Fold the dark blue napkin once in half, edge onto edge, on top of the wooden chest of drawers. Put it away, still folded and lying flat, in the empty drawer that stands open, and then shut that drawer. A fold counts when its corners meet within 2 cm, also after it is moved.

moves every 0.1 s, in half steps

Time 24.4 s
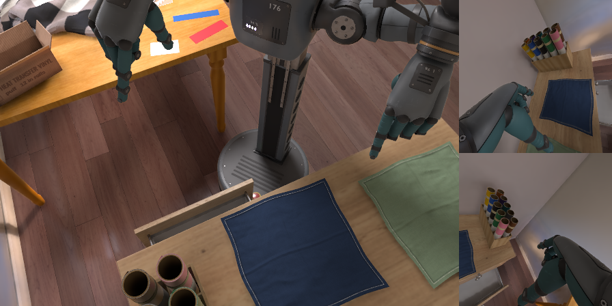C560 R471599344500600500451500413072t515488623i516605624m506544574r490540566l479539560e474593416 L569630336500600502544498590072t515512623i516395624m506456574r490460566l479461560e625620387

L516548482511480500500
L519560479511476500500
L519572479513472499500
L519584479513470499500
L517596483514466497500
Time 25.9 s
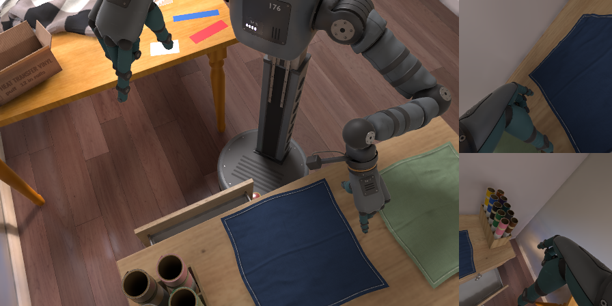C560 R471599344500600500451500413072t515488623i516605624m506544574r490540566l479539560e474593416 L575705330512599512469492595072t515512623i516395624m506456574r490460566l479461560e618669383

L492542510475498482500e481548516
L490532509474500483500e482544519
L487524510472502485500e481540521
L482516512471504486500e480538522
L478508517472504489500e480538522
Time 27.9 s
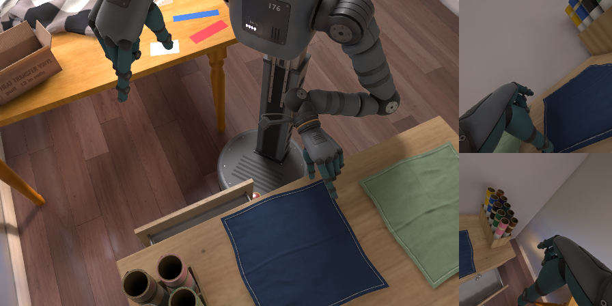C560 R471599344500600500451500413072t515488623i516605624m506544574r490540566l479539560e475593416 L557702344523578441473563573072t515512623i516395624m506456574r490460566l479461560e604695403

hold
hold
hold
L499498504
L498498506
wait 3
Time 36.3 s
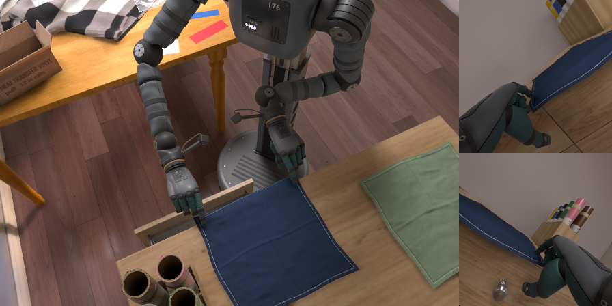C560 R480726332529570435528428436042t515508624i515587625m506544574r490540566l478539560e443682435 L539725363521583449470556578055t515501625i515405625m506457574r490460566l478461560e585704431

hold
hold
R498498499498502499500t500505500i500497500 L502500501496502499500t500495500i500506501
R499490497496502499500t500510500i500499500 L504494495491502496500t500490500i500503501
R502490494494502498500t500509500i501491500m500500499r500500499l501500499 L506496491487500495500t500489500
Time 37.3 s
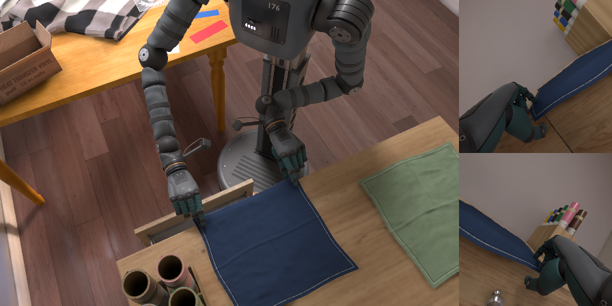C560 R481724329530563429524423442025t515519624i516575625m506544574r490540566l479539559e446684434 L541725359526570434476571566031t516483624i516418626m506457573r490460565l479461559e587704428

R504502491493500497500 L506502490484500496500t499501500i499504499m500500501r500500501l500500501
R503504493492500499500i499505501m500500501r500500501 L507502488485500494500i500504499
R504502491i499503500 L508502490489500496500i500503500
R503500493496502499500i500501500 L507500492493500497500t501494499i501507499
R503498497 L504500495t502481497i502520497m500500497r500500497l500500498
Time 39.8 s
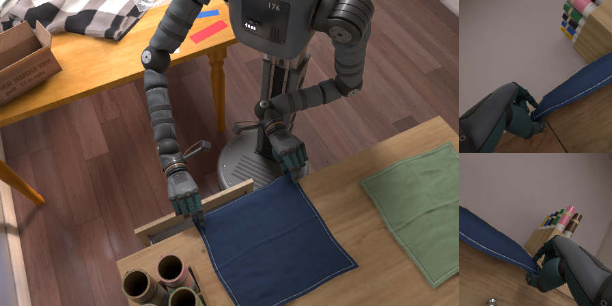C560 R481722328531558424522418447014t515526625i515567625m506543574r490540567l479539560e448685433 L542722357530559425478581555015t515474625i515431625m506457575r490460566l478461560e586704426

R500492506t500505500i500495500 L500496504t500495500i500505500
R500494506t499505500i500495500 L500496504t500495500i500505500
R500494504t500505500i501494500 L499494504t500495500i500505500
R499494504t500505500i501494500 L498494506t500495500i500505500
R498494506t500505500i501494500 L500494506t500495500i500506500
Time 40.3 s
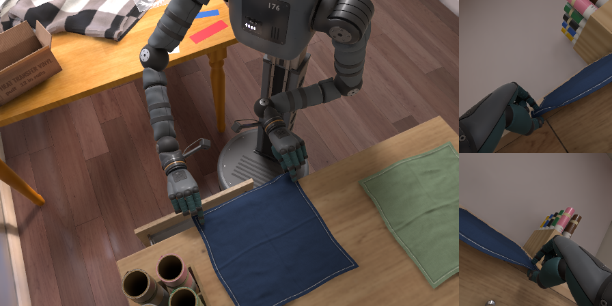C560 R481721329531558425522418447002t515534625i516559626m506543574r490540567l479539560e447685435 L541721358530559425478581555004t515466625i515439626m506457575r490460566l478461560e586704427

R500494506t500505500i500494500 L500496504t500495500i501505500
R500494504t500505500i501494500 L500496504t500495500i501506500
Rt500505500i501494499 Lt500495500i501506500
R501496503t500505500i501494499 Lt500494500i500506500
R501498503t500507499i501494498 Lt500494500i501506499
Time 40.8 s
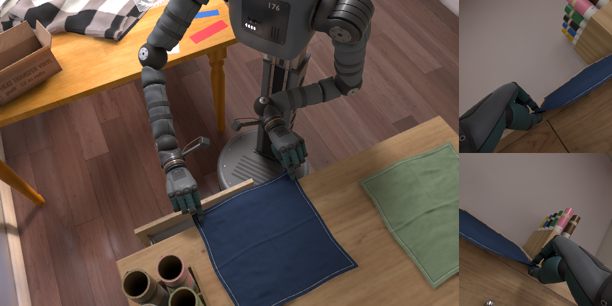C560 R480719329531558424522418447000t515539625i517553626m506543574r490540567l479539560e446685436 L541720359530559425478581555000t515460625i516445626m506457575r490460566l478461560e586704427

Lt500493499i501508498
Ri500496499 Lt500494498i501507498
Rt501511496i501489496m500500498r500500498l500500498 Lt501487495i502513495m500500498r500500498l501500499
Rt502517493i503483493m500500497r500500497 Lt502481492i503519492m500500497r500500497l501500497
Rt502521492i504480492m500500497l501500497 Lt502478491i504521491m500500497
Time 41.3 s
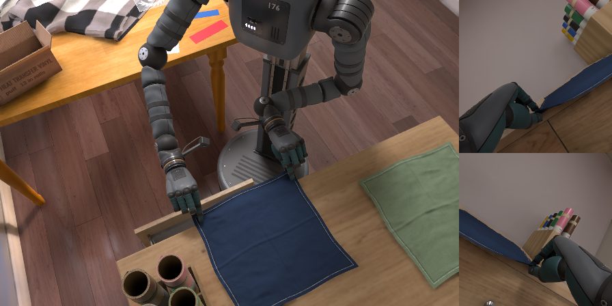C560 R480719329531558424522418447000t515540625i517553626m506543573r490540565l479539559e446685436 L541720359530559425478581555000t514460625i518447626m506457573r490460565l479461558e586704427

Rm500500497r500500497 L502498501m500500497r500500497l501500497
R504498501t501520492m500500497r500500497l501501497 Lt504482493m500500497r500500497l501500497
Rm500500497 L502500501m500500497
Rm500500497r500500497l500500498 Lm500500497r500500497l500500498
Rm500500497r500500497l500500498 Lm500500497r500500497l500500498
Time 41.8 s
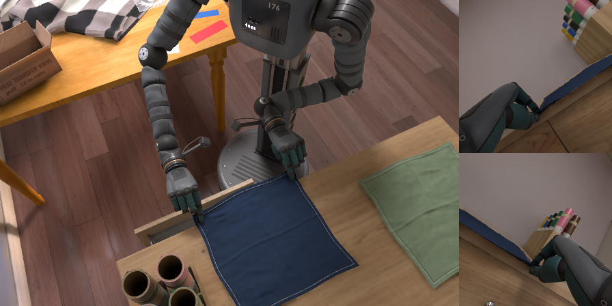C560 R481719329531558424522418447000t514541625i516552626m506543569r490540561l479540555e446685436 L541720359530559425478581555000t509457624i517449625m506456569r491460561l480461555e586704427

Rm500500497l500500498 Lm500500497
Rm500500497r500501497l500501498 Lm500500497r500499498l500499498
Rl500501498 Lm500500497
Rm500501498l500501498 Lr499499499
R499494502r500501499 L501494503m500499498r499499499l500499499
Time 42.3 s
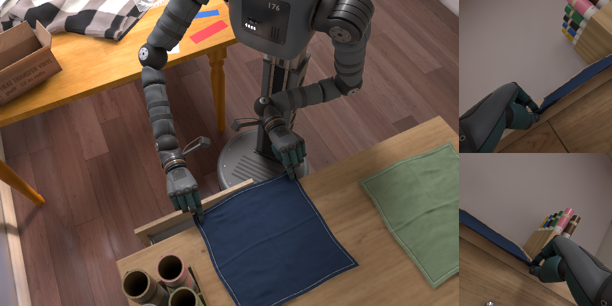C560 R481719329532558425522418447000t514541625i516552626m506544564r490541557l478541552e446685436 L541720359530559425478581555000t509457624i517449625m506456564r491459558l479460552e586704427

R499480502502498501500l500501499 L502478501
R500460500504498501500m500501499r500501499 L502460501r500499499l500499499
R500444500504498501500r500501499 L503444499498502499500r500499499
R502434501504498501500 L503434499496502499500e504500491
R503430499504500501500r499501499 L502430501496500499500r500498499e498502488
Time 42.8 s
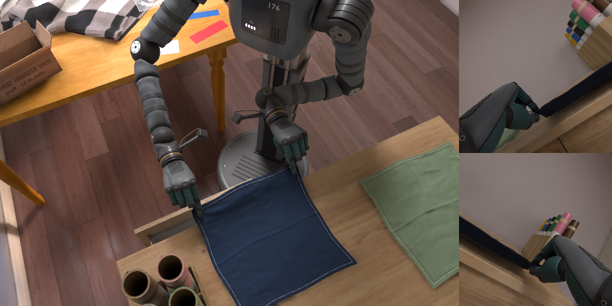C560 R480710329532560426524420445000t513541625i516552626m506545563r490542556l478542551e440680437 L542710358530559425479581555000t509457624i517450625m506455563r490458556l478459551e587704427

R503434499 L502436501496500499500
R502448501502500501500 L502450501496500499500
R502466501 L502466501496500499500
R500484500 L502484501
R501496503
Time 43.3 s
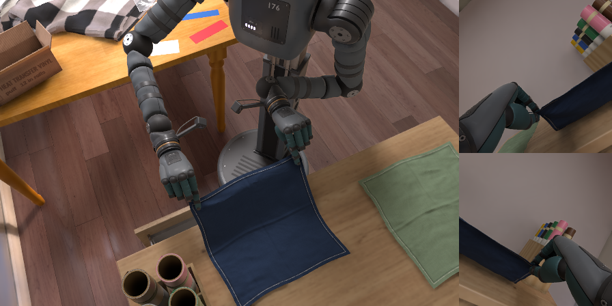C560 R481696329532562428524421443000t513541625i516552626m506545563r489543556l478542551e437676438 L542696358530556423480583553000t509457624i517450625m506455563r490457556l478459551e586704426

hold
hold
hold
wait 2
Le502502484
R502498501 Le505502465
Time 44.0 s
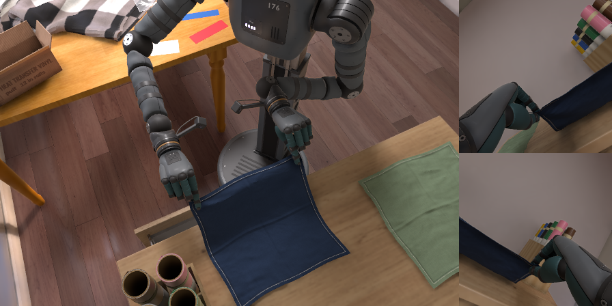C560 R481696329532561428524421444000t513541625i516552626m506545563r489543556l478542551e437676438 L542696358530556423480583552000t509457624i517450625m506455563r490457556l478459551e586704424

R502496501 L502498501e505500461
R502482501 L504484501498498499500e498500482
R504462501501500503500 L506464502494498500500e492502499
R506438502 L505442504490498498500e486504499
R506420500502500501500 L505426504489496496500e478506491
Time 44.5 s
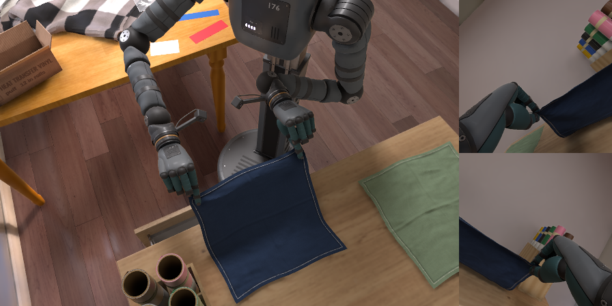C560 R482686328531562428525422443000t513541625i516552626m506545563r489543556l478542551e435674438 L543687358532552421480586548000t509457624i517450625m506455563r490457556l478459551e586705420

R506414500502500501500 L506418502487494495500e467508485
R506414500 L506416500485492494500e462508481
R506414500 L506416500486490492500e459506458
R508414501 L506416500486490492500e454502448
R508414501496500499500 L506416500487492495500e450502459
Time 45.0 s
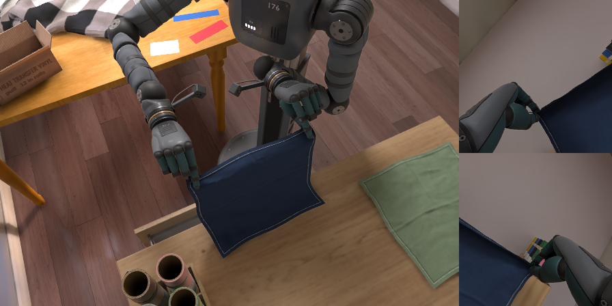C560 R483663328531563429525422443000t513541625i516552626m506545563r489543556l478542551e431663434 L544663357542539418482592535000t509457624i517450625m506455563r490457556l478459551e575706412

R506414500 L506418500487492495500
R506428500496500499500 L507430498490492494500
R507448498 L505448498493496495500
R504472500498500499500 L504472500494498498500
R502490501 L504490501
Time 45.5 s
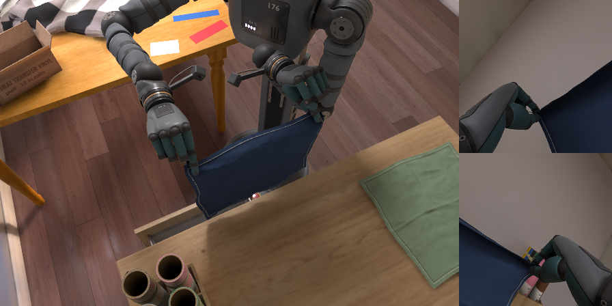C560 R484648327532561427525421444000t513541625i516552626m506545563r489543556l478542551e430655431 L545649357547533418484594528000t509457624i517450625m506455563r490457556l478459551e564706406

hold
hold
hold
hold
hold
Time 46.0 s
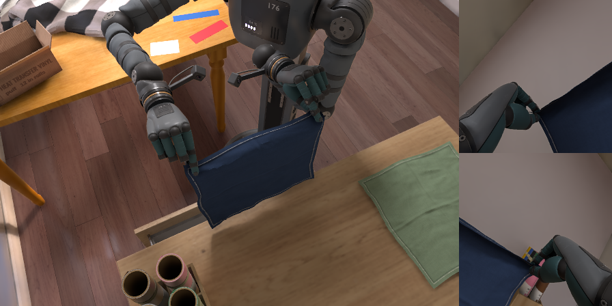C560 R484648327532560427524420445000t513541625i516552626m506545563r489543556l478542551e430655431 L545648357547532418484595528000t509457624i517450625m506455563r490457556l478459551e564706406

hold
hold
hold
hold
hold
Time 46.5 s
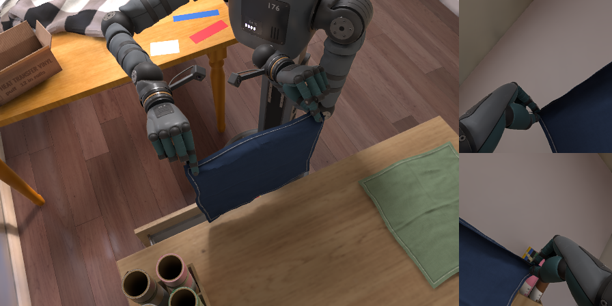C560 R484648327532561427524420445000t513541625i516552626m506545563r489543556l478542551e430655431 L545649357547532418484595528000t509457624i517450625m506455563r490457556l478459551e564706406

hold
hold
hold
hold
hold
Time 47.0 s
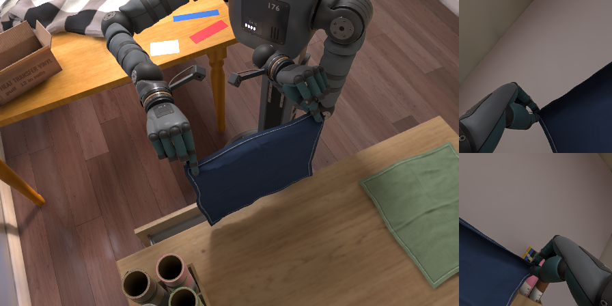C560 R484648327532561427524420445000t513541625i516552626m506545563r489543556l478542551e430655431 L545649357547532418484595528000t509457624i517450625m506455563r490457556l478459551e564706406

hold
hold
L501500503
hold
hold
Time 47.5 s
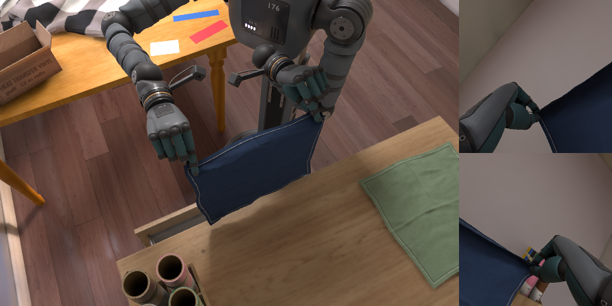C560 R484648327532561427524420445000t513541625i516552626m506545563r489543556l478542551e430655431 L545649357547532418484595528000t509457624i517450625m506455563r490457556l478459551e564706406

hold
hold
hold
hold
hold
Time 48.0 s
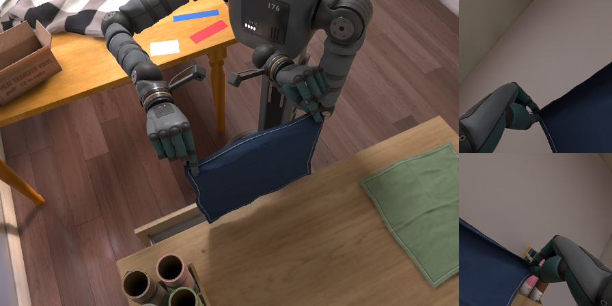C560 R484648327532561427524420445000t513541625i516552626m506545563r489543556l478542551e430655431 L545649357547532418484595528000t509457624i517450625m506455563r490457556l478459551e564706406

hold
hold
hold
hold
hold
R509506488502502501500 L508508490496500499500
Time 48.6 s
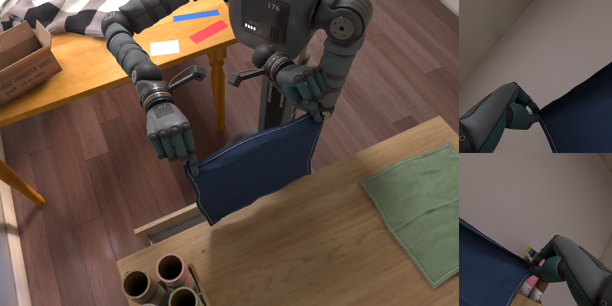C560 R484648327532561427524420444000t513541625i516552626m506545563r489543556l478542551e430655431 L545649357547532417484595527000t509457624i517450625m506455563r490457556l478459551e564706406

R516514476506502502500 L514518475493500495500
R524524462507502503500 L522528461491502494500
R527532453509504506500 L526534456493504497500
R527538453509504506500 L526540455498508499500
R524540456507502503500 L526542456504510501500
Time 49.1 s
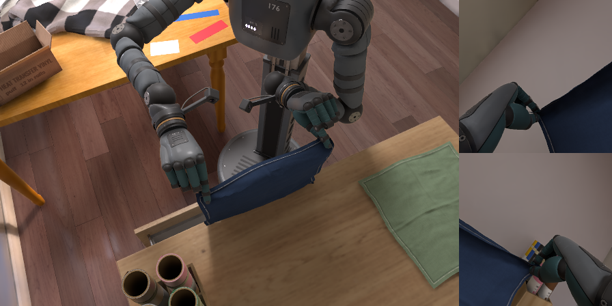C560 R489656317528567431525425438000t513541625i516552626m506545563r489543556l478542551e437656421 L550656346545526415488597523000t509457624i517450625m506455563r490457556l478459551e582704403

R523542458506502502500 L524542460509510504500
R522544459504504501500 L522544461510512506500e555480492
R520546461504504501500e539502466 L522544461514512508500e550478492
R520546461504502501500 L524544462518510509500
R521546463503502503500 L521544463520508510500
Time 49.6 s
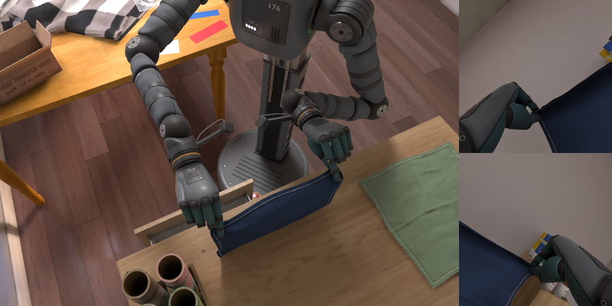C560 R496669304526571434525429434000t513541625i516552626m506545563r489543556l478542551e448657412 L557669334534538414485592535000t509457624i517450625m506455563r490457556l478459551e597698402

R520548465503504503500 L521546463520508510500
R520550467500504504500 L520548465522506511500
R518550471499504508500 L517548468522502509500
R513540477500504506500 L512538475519500505500
R508528486500504504500 L508526484515500506500e504496491
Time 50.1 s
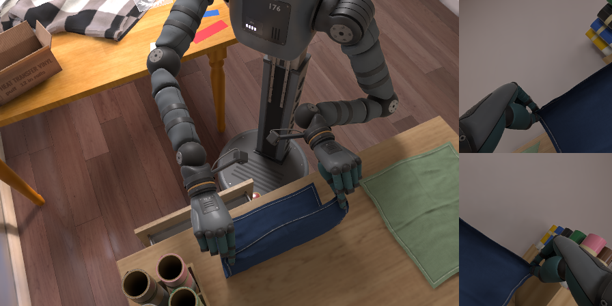C560 R501683294520573434527431432000t513541625i516552626m506545563r489543556l478542551e461659405 L562683324527557422479582553000t509457624i517450625m506455563r490457556l478459551e603696402

R504514495499502504500 L505512493
hold
hold
hold
hold
R500502506 L499502502502500501500
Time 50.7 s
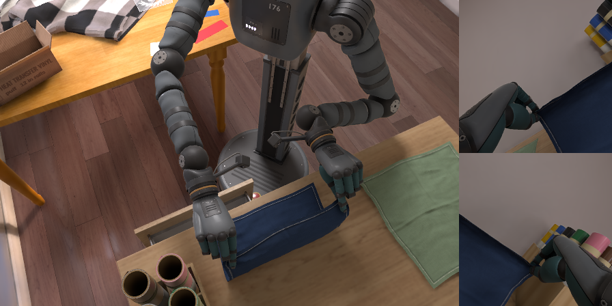C560 R501685293518573434527431433000t513541625i516552626m506545563r489543556l478542551e463660404 L562685323526560424478580556000t509457624i517450625m506455563r490457556l478459551e603695401

R498514510501502498500 L502514501508498501500
R495528517501502496500 L504526501514494503500
R493542529502500494500 L501538509517492505500
R488550541502498494500 L496546520519492505500
R485550548502496494500 L491548535516492502500
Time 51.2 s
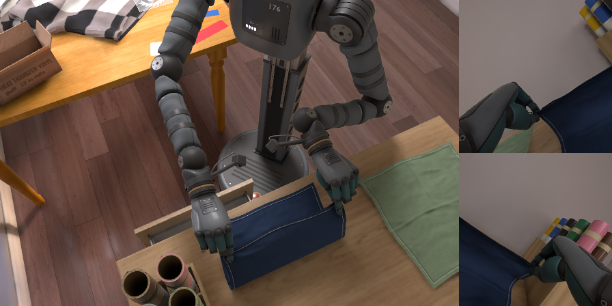C560 R499695299521573435525432431000t513541625i516552626m506545563r489543556l478542551e461668408 L562695325527571435471570565000t509457624i517450625m506455563r490457556l478459551e600698403

R486546552501494496500 L487546544511494500500
R484544556503494499500 L485542550506498500500e493508528
R482544555 L484542552e502504529
R483542554502496501500 L482544551502502501500
R481542553 L482544551502504501500
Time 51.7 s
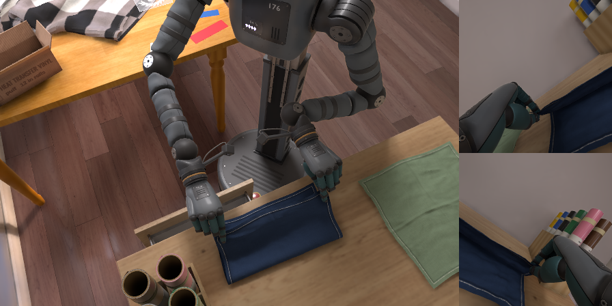C560 R495707314524574437527433431000t513541625i516552626m506545563r489543556l478542551e452677420 L558708339527574439471567568000t509457624i517450625m506455563r490457556l478459551e598700412

R482542551 L483542549502504501500
R484538545 L485538544500504500500
R489528534 L488528532500504500500
R492518520 L492518520
R496508509 L496510511
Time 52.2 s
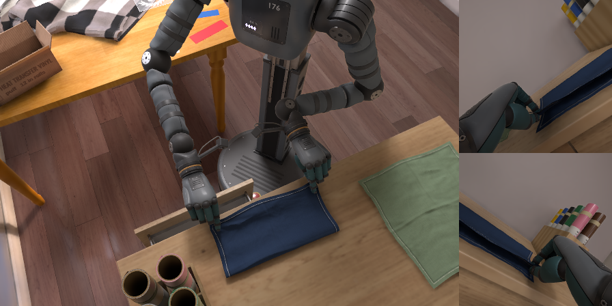C560 R491716322525574437527433431000t513541625i516552626m506545563r489543556l478542551e449683429 L554716347525574438472567569000t509457624i517450625m506455563r490457556l478459551e598700419

L499502504500502500500
hold
L501498503
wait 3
R499500504
hold
hold
R499498502
hold
hold
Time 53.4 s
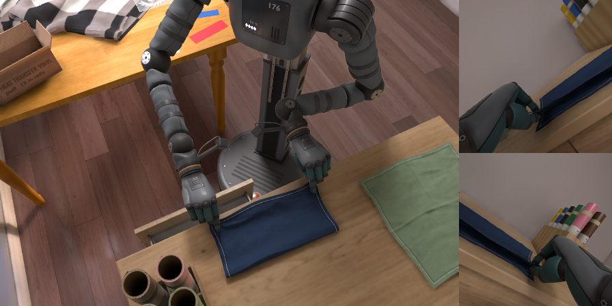C560 R491716322525574438527433431000t513541625i516552626m506545563r489543556l478542551e449683429 L554716347525574438473567569000t509457624i517450625m506455563r490457556l478459551e599700420

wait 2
R502500505 L505500504
R506500507 L506500507
L504500506
hold
R501500503 L501500503
hold
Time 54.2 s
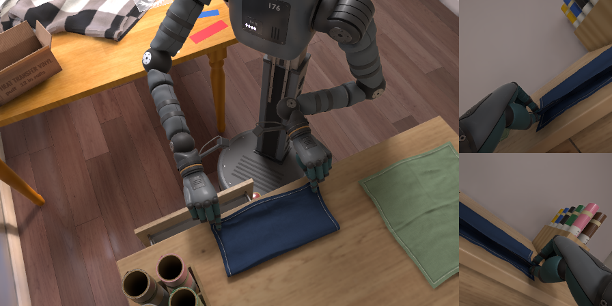C560 R492716323525574438527433431000t513541625i516552626m506545563r489543556l478542551e449684430 L555716348525574438473567569000t509457624i517450625m506455563r490457556l478459551e600700420

hold
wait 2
R499496502t504518493i503482493 L501496503t508483494i503516493
R499494502t503505498i501495498m500499503r500499502l501499502 L500494500t507499499i501501499m500500503r500501502l500501501
R502492501t502482501i498519501m500498507r500499503l501499503 L501494498t506525503i498474503m500500506r500502506l501502505
R502492501t501469500i496532500m500500508r500499506l501498507 L500494500t507538502i498460501m500501510r500504507l501503506
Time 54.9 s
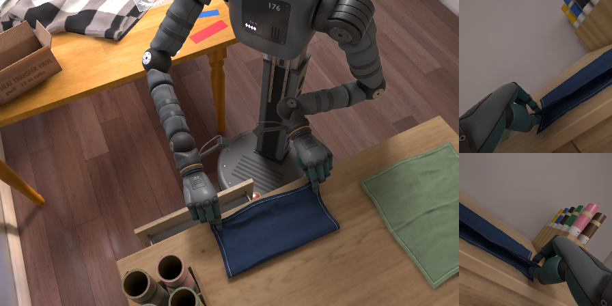C560 R492715323525574438527433431002t515535625i517559626m506543567r490542558l478541553e449684430 L555715347525574438473567569006t513468626i516438627m506456567r490458559l479460554e600700420

R498492506t501466499i498531499m500500506r500499505l501498506 L497492507t505541499i498462500r500502507l501501507
R493492517i499521498m500501504 L493494519t502531497i500476497m500501504l500500504
R488500525t500481498i500508499m500499504r500500502l500499503 L485500533t501529496i500491498m500500502r500499503l500499503
R487502527t500484499r500500502 L479502543t497527496r500500502
R485502526504500501500t499485499 L477504547504500500500t500527496l500500501
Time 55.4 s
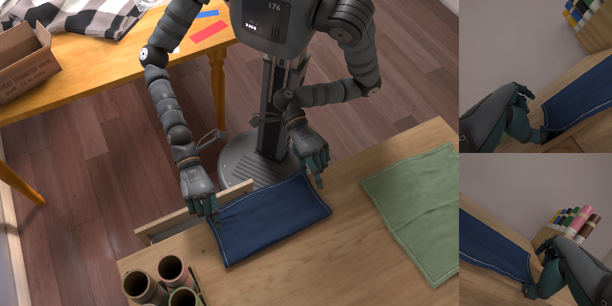C560 R490713327525574438527433431047t515503623i515587625m506543574r490541564l478539559e447684433 L552712354525574438473567569049t515495624i515407625m506457574r490460566l479461560e597700423

R490494524t500498500r500500502 L478506545506498502500t497526496
R494496521504498501500t500505501 L484500530504498501500t502503500e476506529
R497498518 L488500519506500502500t501490503e478504528
R501502509504498501500r500499501 L495502507506500502500t501487503
R506506502t500502500 L499506497506498502500
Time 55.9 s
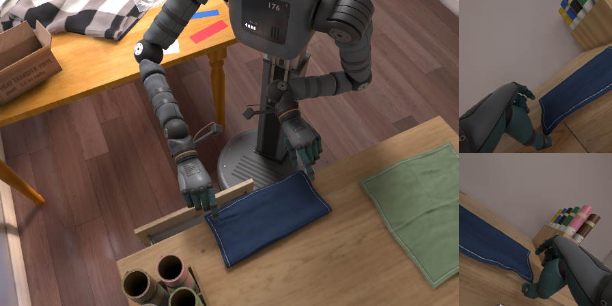C560 R488713331524577440529436429044t515506624i515587625m506543574r490540566l478539560e443683437 L549714360524578442471562572056t515502624i515407625m506456574r490460566l479461560e593702429

R505506498504500501500 L498508493505498504500
R508508497504498501500t500501500 L500508494505498504500
R508506497504498501500 L500508494
R508506497 L500510494504500501500
R510506497502500501500 L500510494506500502500
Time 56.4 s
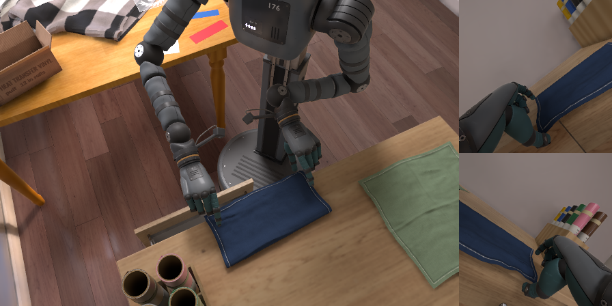C560 R490715330524578443530438427043t515507624i515587625m506543574r490540566l478539560e444682434 L548716358523581446469559574054t515500624i515407625m506456574r490460566l479461560e591702429

R510506497504498501500 L500508494506498502500
R507508498504498501500 L500508494506498502500
R505510498 L500510494506498502500
R506510500504498501500 L501510492506500502500
R506510502 L501508492503500503500
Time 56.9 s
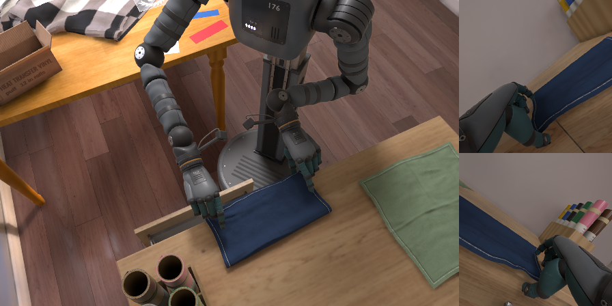C560 R492718329524581446532441426043t515507624i515587625m506543574r490540566l478539560e445681431 L548719355522584451466553578054t515500624i515407625m506456574r490460566l479461560e590703427

L501504496
L502500501502500501500
R501500503
hold
R499500502t500503500i500497500 L499500502498500499500t500496500i500504500
